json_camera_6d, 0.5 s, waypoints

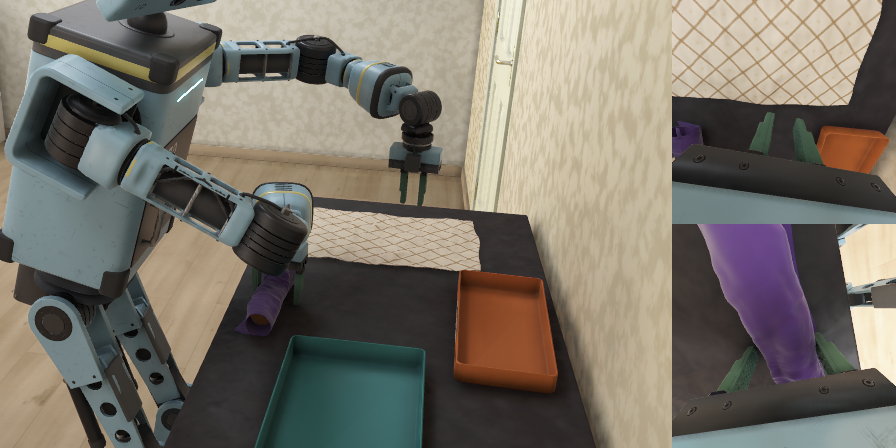R -122 146 1701, -6 92 40, -96 -16 22, 76. L 171 -57 1840, -5 92 39, 96 15 -23, 28. Base. Camera 827, 5 -92 -39
{"right": {"position": [-0.122, 0.146, 1.701], "rotation": [-0.269, 0.368, -0.890, -0.961, -0.161, 0.224], "gripper": 0.076}, "left": {"position": [0.171, -0.057, 1.840], "rotation": [0.266, -0.364, 0.893, 0.963, 0.147, -0.227], "gripper": 0.028}, "base": [0.000, 0.000, 0.000]}

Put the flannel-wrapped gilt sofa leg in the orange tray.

{"right": {"position": [-0.122, 0.146, 1.701], "rotation": [-0.269, 0.368, -0.890, -0.961, -0.160, 0.224], "gripper": 0.035}, "left": {"position": [0.171, -0.057, 1.841], "rotation": [0.266, -0.364, 0.893, 0.963, 0.148, -0.226], "gripper": 0.028}, "base": [0.000, 0.000, 0.000]}
